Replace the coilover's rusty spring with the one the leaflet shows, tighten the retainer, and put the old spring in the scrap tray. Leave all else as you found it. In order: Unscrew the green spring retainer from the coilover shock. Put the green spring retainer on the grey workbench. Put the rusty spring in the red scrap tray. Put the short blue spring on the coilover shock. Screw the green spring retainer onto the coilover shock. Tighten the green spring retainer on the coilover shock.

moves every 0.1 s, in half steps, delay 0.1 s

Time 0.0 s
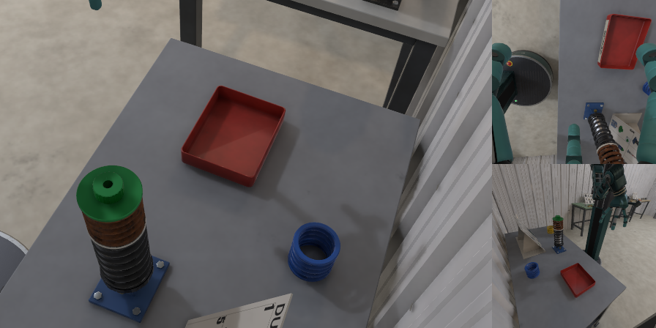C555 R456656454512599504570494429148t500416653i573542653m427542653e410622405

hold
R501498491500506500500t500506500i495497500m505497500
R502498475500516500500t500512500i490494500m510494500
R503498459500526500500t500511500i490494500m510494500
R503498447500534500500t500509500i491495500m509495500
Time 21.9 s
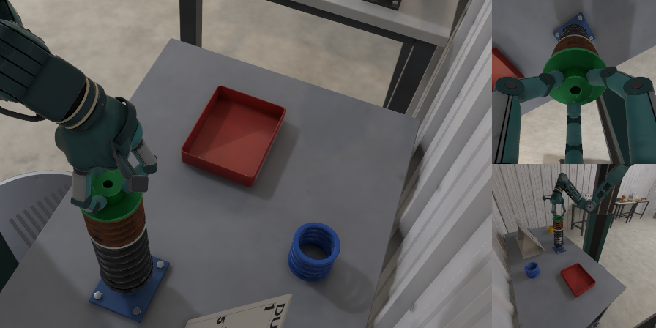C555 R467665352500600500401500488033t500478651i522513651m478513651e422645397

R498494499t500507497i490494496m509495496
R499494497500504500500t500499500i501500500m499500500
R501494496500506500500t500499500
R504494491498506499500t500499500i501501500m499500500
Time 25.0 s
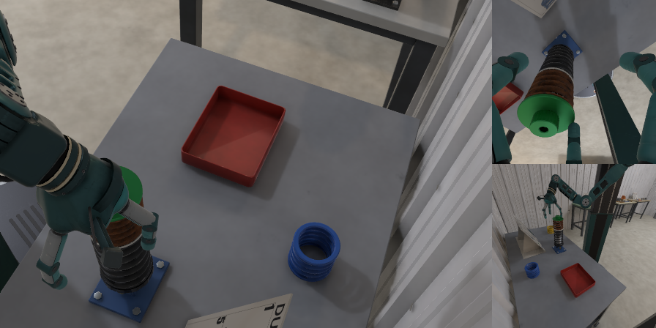C555 R465667332498600501400498501123t500435652i557533652m433539651e423638387

R603504507m525486502
R587506545m506497500
R548498569m491505500
R503496576m486508500
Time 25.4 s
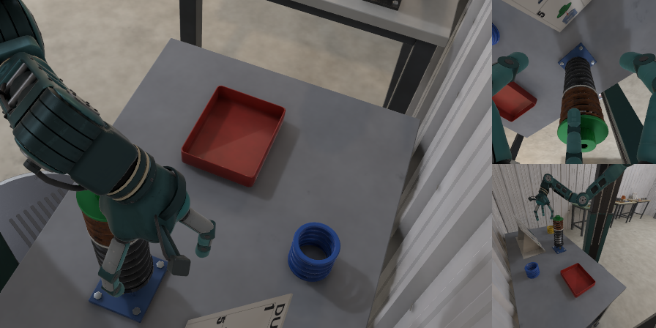C555 R484668334499600500400499502104t500434652i557533652m457525653e431633385

R462498566m485509499
R431500551m479512499
R404502519m473515498
R489496498499500497500t500505500i493496500m478513498 B500500500
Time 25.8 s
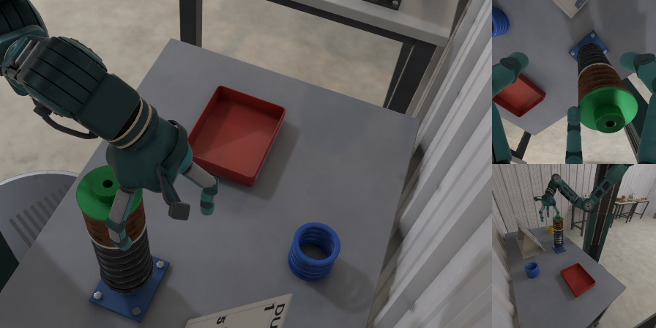C555 R481666348502600500400502505107t500434652i557533652m453527653e428642395

R529494488t500508500
Rm507496501
R508506495501496503500m510494501
Rm511494501
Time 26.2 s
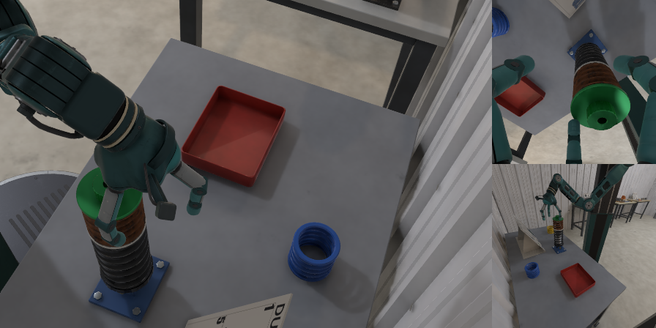C555 R480666346504600500400504505109t500442652i551529652m439535651e428642395

R502500504m512493501
R496492502m509495501
R494478498m506496501
R488474500
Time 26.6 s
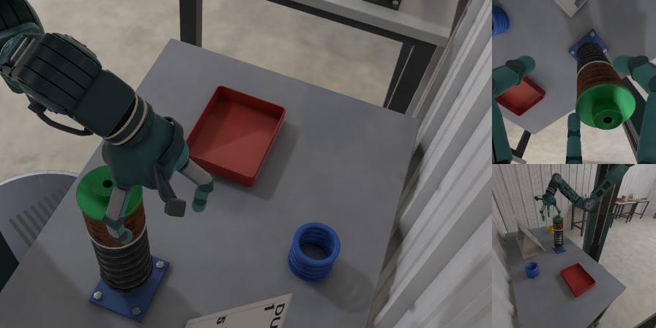C555 R481665348504600499400504504099t500442652i550529652m451529652e429641395

R476486508501498503500m500500501
R462498518m497501500
R452500521499498504500
R450498522499498504500
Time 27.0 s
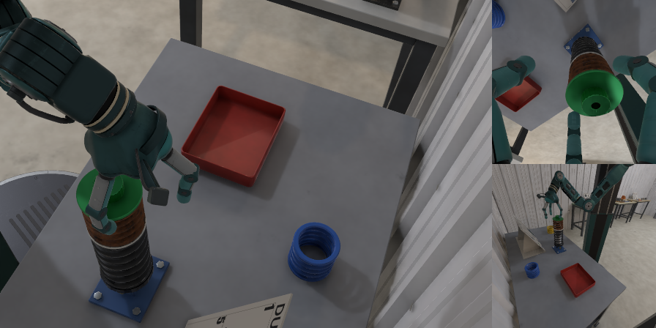C555 R475662349502600499400502503098t500442652i550529652m451528653e427642395

R455498518501498506500
R466500511
R485502505
R498502503
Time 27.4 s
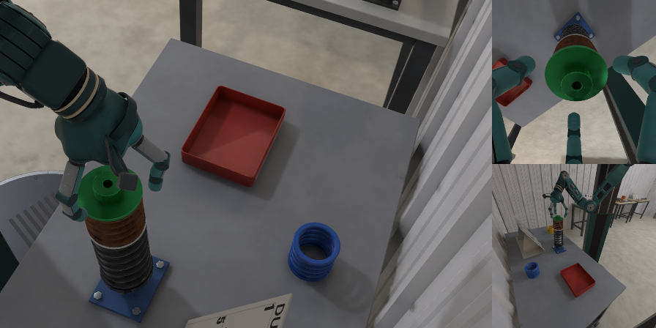C555 R467662353500600499400500502099t500442652i550529652m450529653e423645398

hold
hold
R497506498t500496500i504502500m496503500
R494512494501502498500
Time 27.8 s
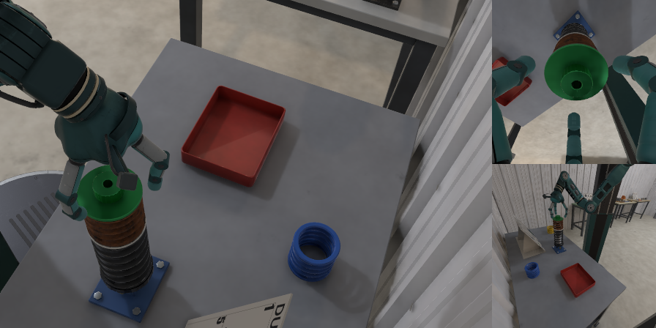C555 R467662353499600499400499502099t500442652i550529652m450529653e423645398

R495510497501508498500
R498502499500516500500
R502500501500522500500t500499500
R502500501500522500500
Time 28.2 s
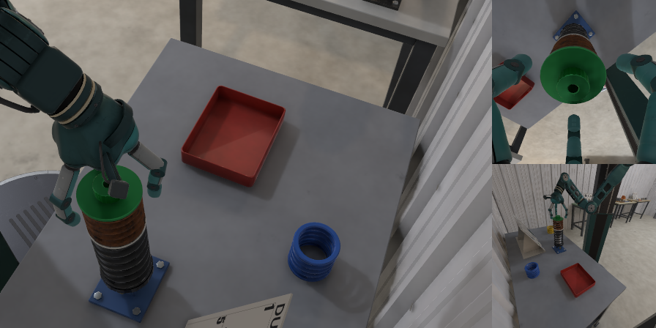C555 R466664352500600500401500510107t500438652i554531652m446531653e422646399

R500500500500522500500
R500500500500522500500
R500500500500520500500
R500500500498520499500
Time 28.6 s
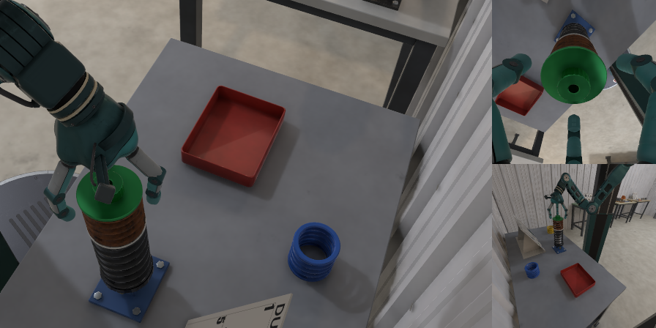C555 R466664352500600500404500527108t500438652i554531652m446531653e422647401

R500500500498522499500
R499500502500522500500
R499500502500520500500
R500500500499520502500
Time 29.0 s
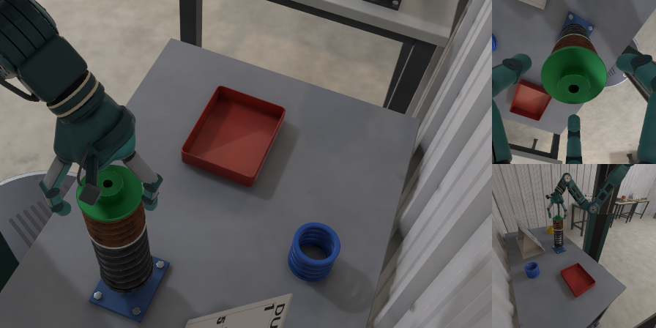C555 R466664352501600500409500542108t500438652i554531652m446531653e422648403

R500500500499522502500
R500500500500520500500
R500508500500512500500
R500516500
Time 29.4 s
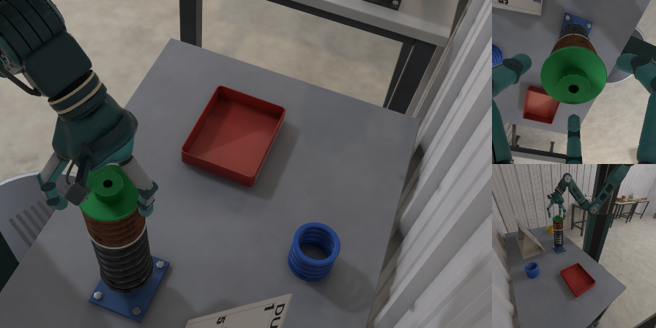C555 R466664352500600500416500555108t500438652i554531652m446531653e422648404

R500524500
R500524500
R499516502
hold
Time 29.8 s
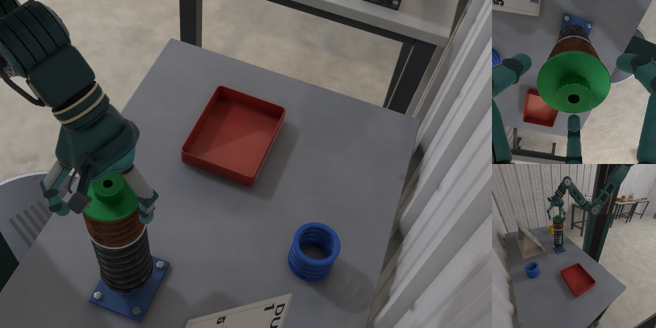C555 R466669352500600500417500555108t500438652i554531652m446531653e421649406

R500500500
hold
Rt500504500i498499500m502499500
Rt500509500i493496500m507496500
Rt500512500i490494500m510494500
Ri489494500m510494500
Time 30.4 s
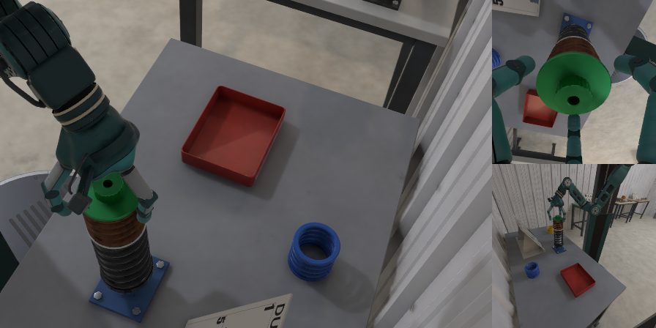C555 R466669352500600500417500555098t500444652i550529652m450529653e420649407

Rt500505500i491495500m509495500
Rt500491500i496497500m504498500
Rt500505500i493496499m507496499
R500500500t500519497i478487495m522487495
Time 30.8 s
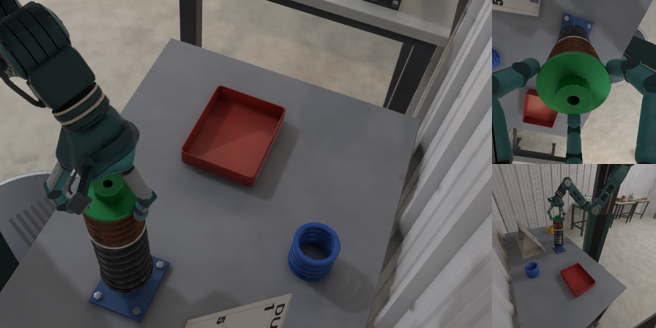C555 R466669352500600500417500555087t500445653i543525653m457525653e420649407

Rt500532493i465480487m535480487
Rt500531492i462478485m538478485
R500496500500496500500t500529492
R500494500500478500500t500526494i467481488m532482488
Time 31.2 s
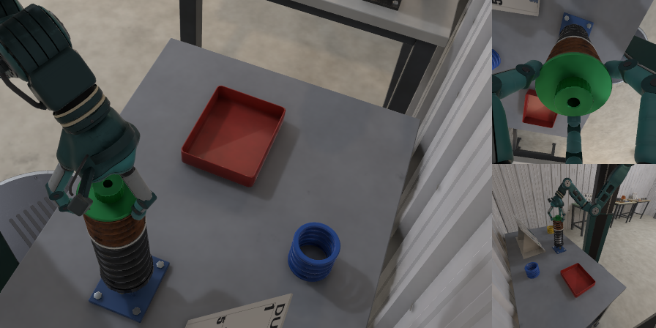C555 R466670353500600500416500554077t500452652i540523652m461523652e420650407

R501492498500456500500t500523495i470483490m529484490
R499492497500444500500t500520496i473485492m526485492
R501492498500444500500t500519497i475486493m524487493
R500492500500444500500t500518497i476486493m523487493
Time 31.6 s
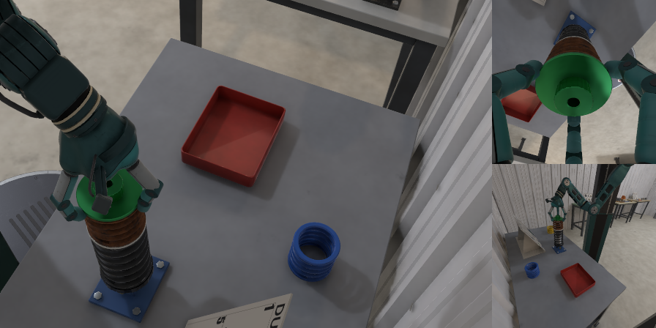C555 R466670352500600500403500526077t500452652i540523652m460523652e420649405

R500492500500446500500t500517497i476487493m523488493
R501494498500466500500m522488494
Rm523488494
hold
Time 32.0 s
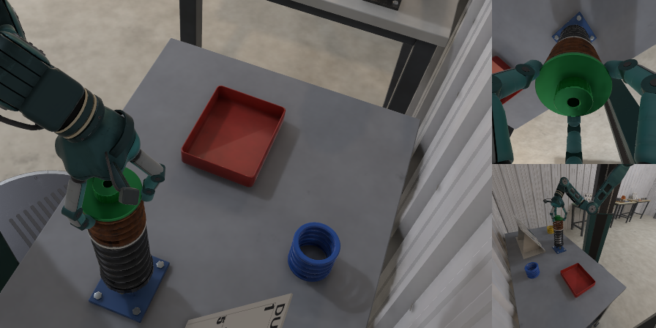C555 R466670352501600500400501496078t500451652i540523652m460523652e420647401

hold
R500476500t500509499i487493498m512494498
R500460500t500499500i500500501m501500500
R502460497i500500499m500500499
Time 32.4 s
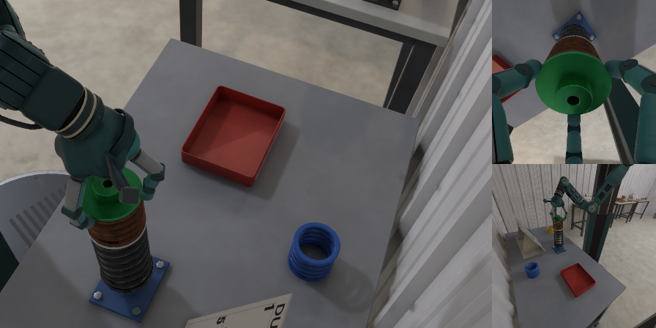C555 R466669352500600500400500496081t500450652i542524653m459524653e420647400

R502472497499502502500t500499500i500500499m501499499
R502498497t500495500i504503500m495503500
R507506490502504501500t500490500i509505500m490506500
R509506482t500486500i513507500m487508500
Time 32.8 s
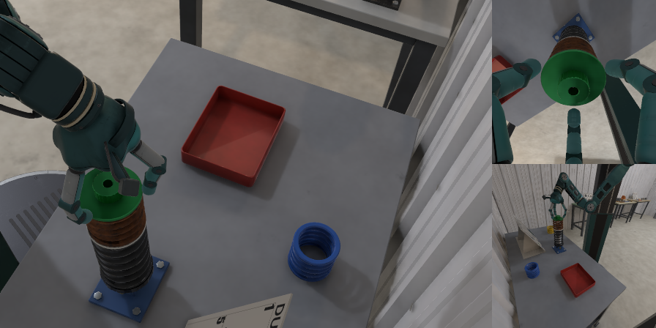C555 R467664351500600499400500497086t500447652i544525653m457525653e422645397

R510502480t500488500i512507500m488507500
R509500482500502500500t500494500
R508502484500504500500t500498500
R506506487500504500500
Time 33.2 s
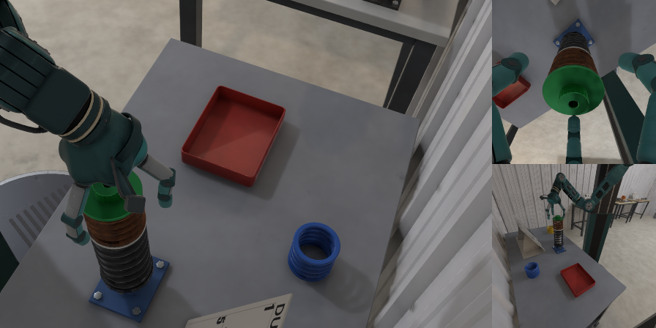C555 R469665347500600500400500499114t500435652i556533653m444533653e423643395

R505508489498504499500
R503510495
R501512498500502500500
R500512500m503498501
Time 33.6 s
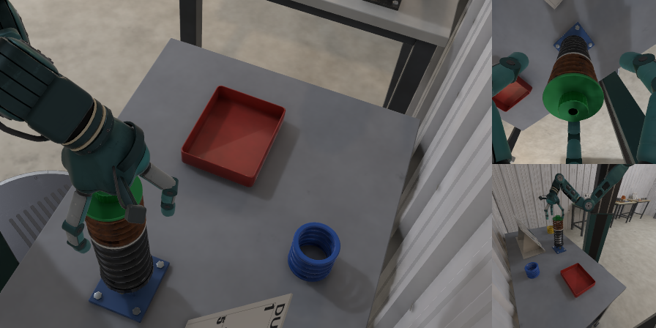C555 R470666345500600500400500502117t500434652i557533653m441534652e424642394

hold
Rm504498501
hold
R497510498m505497502
R481508478
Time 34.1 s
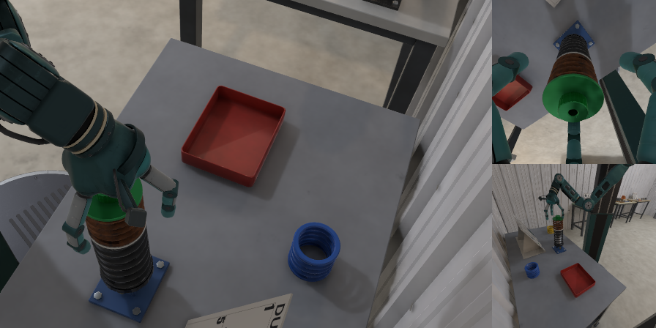C555 R470666345499600502400499502117t500434652i557533653m441534652e424642394

R469506453m506497502
R479506434m507496502
R507506428m508495502
R541506441
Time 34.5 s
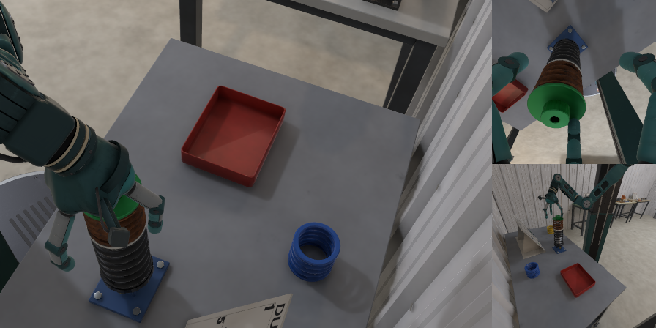C555 R466666337499600502400499502118t500434652i557533653m440535652e423639388

R568506466m510494502
R579506504
R571508537m508495501
R544508565
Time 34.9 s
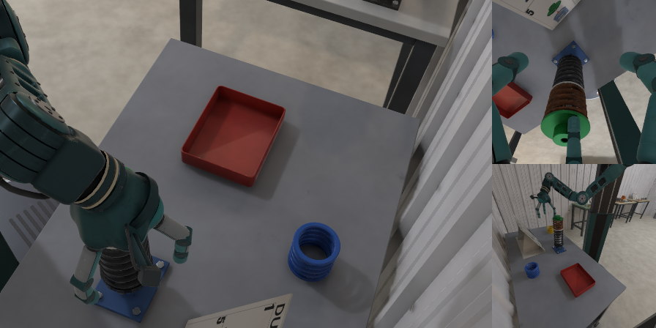C555 R479665331499600502400499502114t500434652i557533653m445532653e432632384

R512508577m504498501
R475510572497502498500m502499501
R447510556m499501501
R427512524m495503500
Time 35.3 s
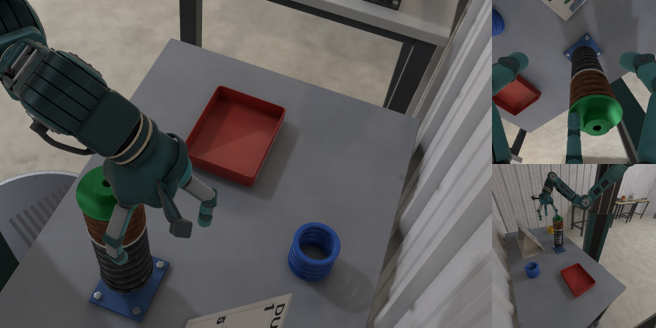C555 R481665343500600501400500502109t500434652i557533653m451528653e430638391

R422512492m493504500
R436512456m494504500
R460510433m494504501
R495510427m494503501
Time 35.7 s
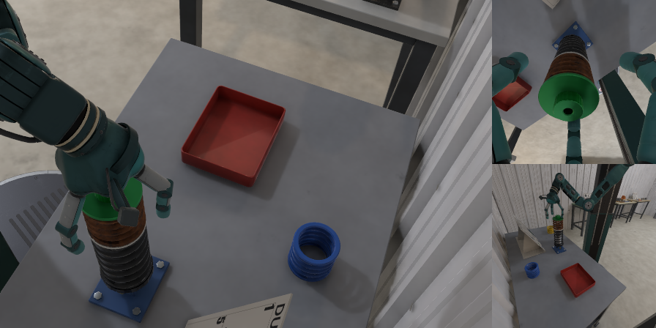C555 R467665343500600501400500503113t500434652i557533653m447531652e423642392

R528510432
R556508455
R575504484m507496501
R574504522m509495501
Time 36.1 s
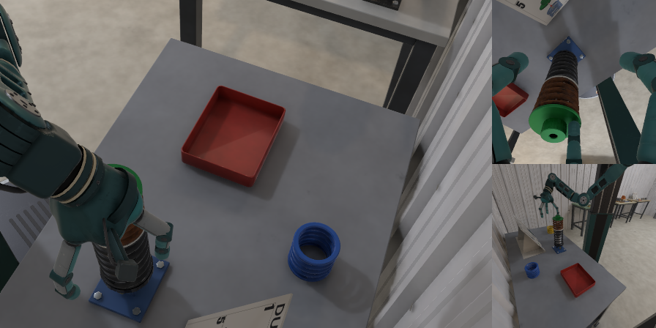C555 R473666329499600502400499502121t500434652i557533653m435537652e429632382

R561506552m509495501
R528506574m507496501
R496506579m507496502
R460508565
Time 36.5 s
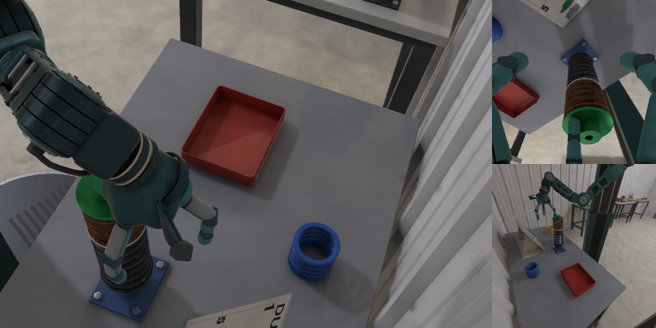C555 R482665338499600501400499502116t500434652i557533653m442534652e432635387

R437510542
R425510506
R429512473m499501501
R451510444m498501501
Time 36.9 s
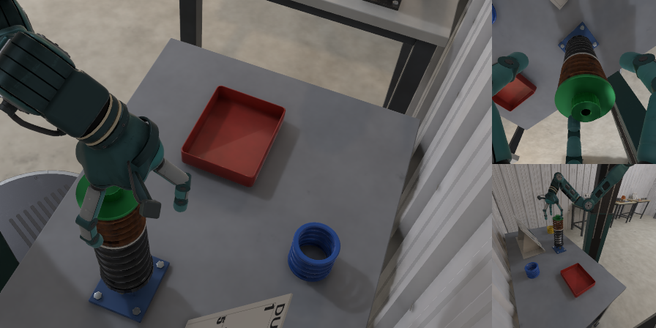C555 R470665345500600501400500503113t500434652i557533653m446531653e424642393

R476512427
R513510429m498501500
R543510442
R567508470
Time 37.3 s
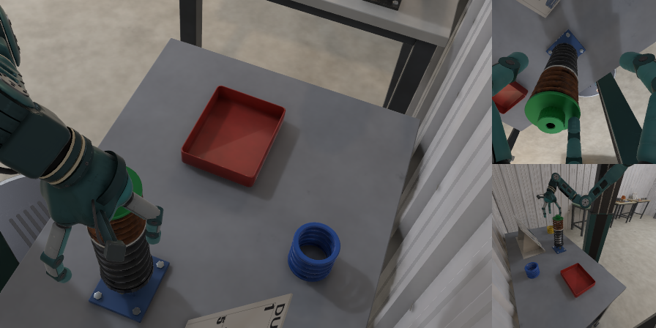C555 R467665333499600502400499503118t500434652i557533653m440535652e424637386

R577506503m506496502
R567506539m507496502
R547506564
R510508576m507496501
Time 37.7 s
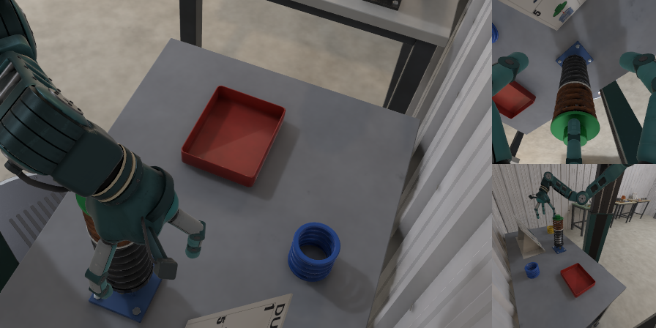C555 R480665332499600502400499502118t500434652i557533653m440535652e432632384

R478508574
R448510554m505497501
R428510527m498501501
R414512489m486508501
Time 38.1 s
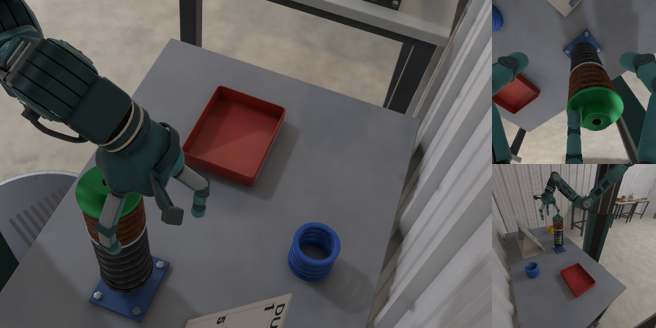C555 R478664346501600500400501502101t500434652i557533653m462522652e427641394

R419512456m482511501
R449512428m488507500
R490512420m490506500
R535510435
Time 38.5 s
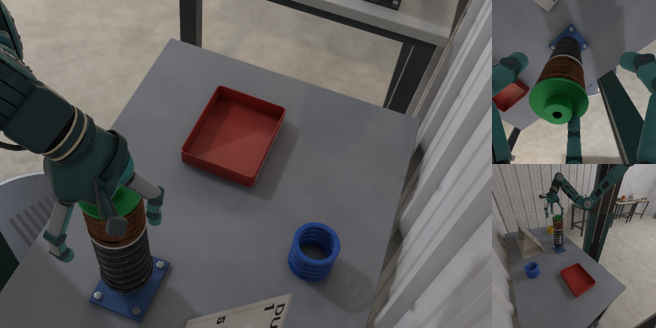C555 R465664339500600501400500503115t500434652i557533653m444533653e423640389

R563508458
R575504492m506497501
R572502521m510494502
R558506557m508495501
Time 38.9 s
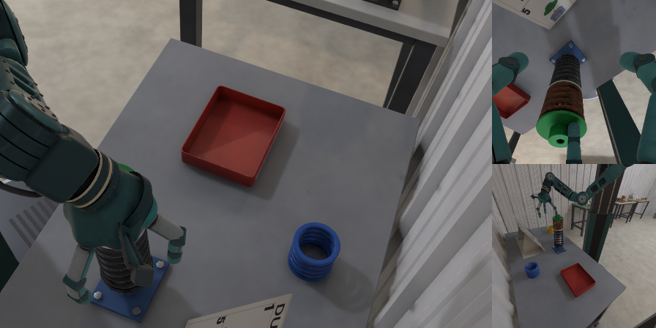C555 R475665329499600501400499502122t500434652i557533653m435538652e429632382

R532508576m506496501
R493508579m505497501
R460508569
R435510541
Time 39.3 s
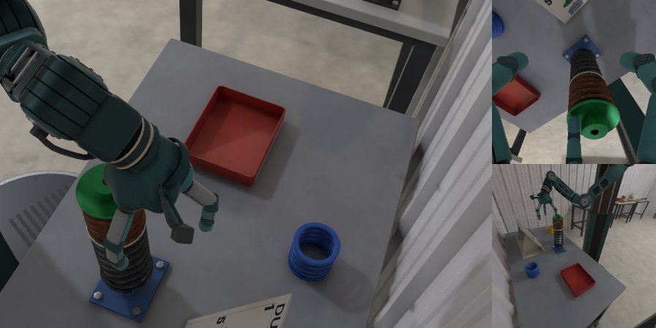C555 R482664341499600501400499502114t500434652i557533653m445532652e431637390

R424510507
R429510470m496503501
R447510442m495503501
R481510428
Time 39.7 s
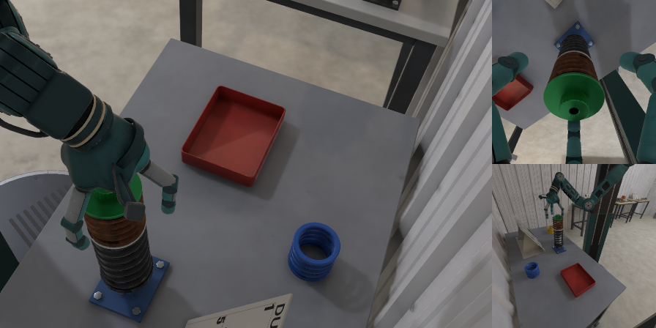C555 R468664344500600501400500503113t500434652i557533653m446531652e424642393

R512510427m498501500
R546506444
R569504468m507496501
R575504506m508495502
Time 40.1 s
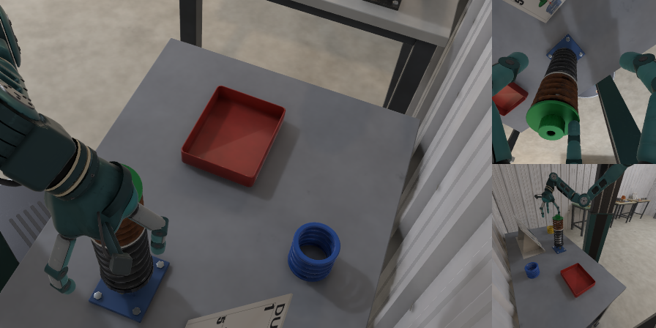C555 R470665330499600502400499503120t500434652i557533653m436537652e426634383

R566504538m509495502
R541504565m508495501
R511506579m507496501
R475506572m505497501
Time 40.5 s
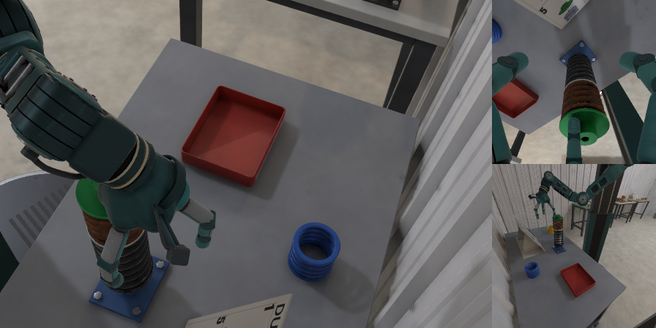C555 R483664338499600501400499502114t500434652i557533653m444532652e432636389

R445508555
R426508521m497502501
R421510489m495503501
R437510454m494503500
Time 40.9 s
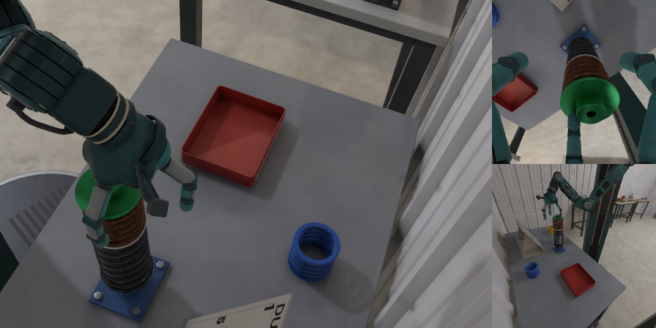C555 R474664347500600500400500503110t500434652i557533653m450529653e426641394

R458508444m494503500
R483496496m495503500
R499484559
R504484563m499500500
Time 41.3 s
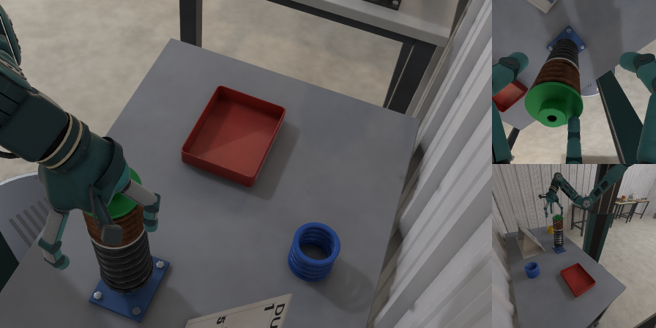C555 R465664340500600501400500503116t500434652i557533653m442533653e422641391

Rm501499500
hold
hold
hold
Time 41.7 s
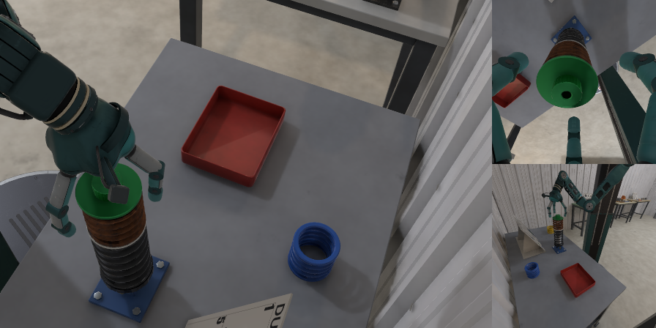C555 R466662348500600500400500503116t500434652i557533653m442533653e422643395

hold
R503504521t500505500i496498500m504498500
R506506535500502500500t500511500i491495500m509495500
R504506527500514500500t500511500i490494500m510494500
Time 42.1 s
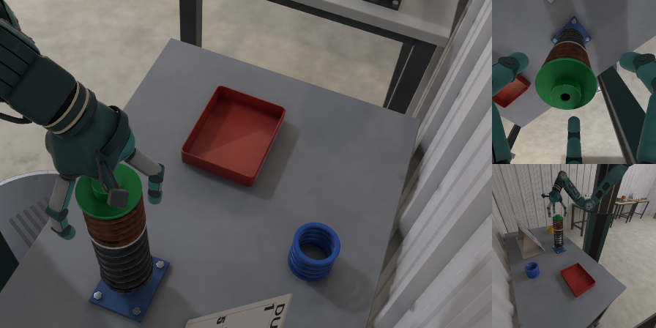C555 R466662349500600500400500503114t500435652i556533653m444533653e422644396

R502502508500526500500t500507500i490494500m510494500
R500500500500534500500t500504500i490494500m510494500
R499500497500534500500t500504500i490494500m510494500
R500500500500534500500t500505500i490494500m510494500
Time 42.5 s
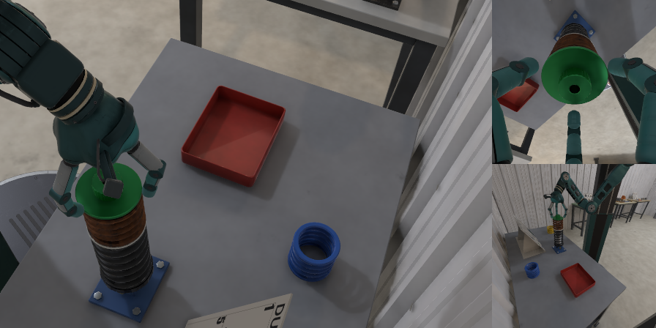C555 R466663352500600500402500519087t500447652i544525653m456526653e422646400

R499500502500534500500t500509500i489494500m511494500
R500500500498534499500t500512500i489494500m511494500
R500502500500532500500t500512500i489494500m511494500
R500502500499532502500t500512500i489494500m511494500
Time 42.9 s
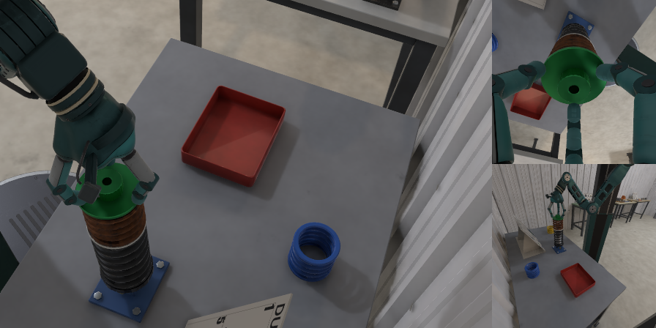C555 R466663352501600500410500543061t500456652i531518653m469518653e422647402

R500502500499532502500t500512500i490494500m510494500
R500502500500520500500t500512500i495497500m505497500
Rt500503500i498499499m503498499
Rt500504497i489494494m512493494
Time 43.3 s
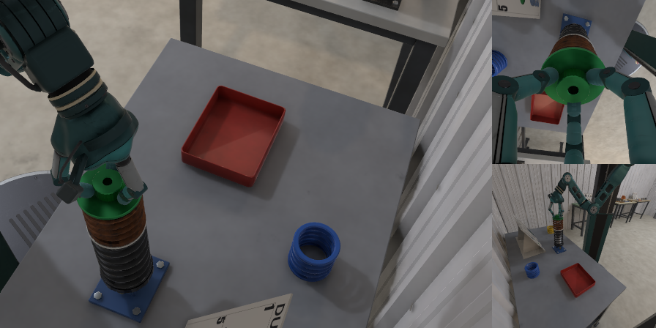C555 R466663352500600500421500561037t500472653i522513654m477513654e423648404

Rt500514493i476486486m525486486
Rt500524487i466480476m535480475
R503502499t500524488i466480476m535480475
hold
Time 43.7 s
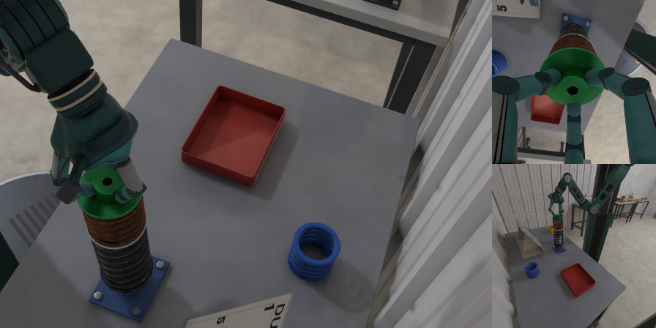C555 R466664352500600500421500561033t500474651i520512652m478512652e422648404

Ri467481477m534480476
hold
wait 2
R503500499500496500500
R503500499500472500500
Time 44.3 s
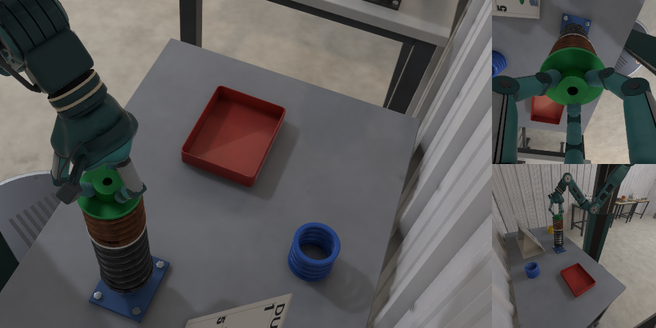C555 R466664352500600500421500561033t500474651i520512652m479512652e423648404

R503500499500446500500
R501500498498432499500
R502500501498430499500
R502498501500430500500
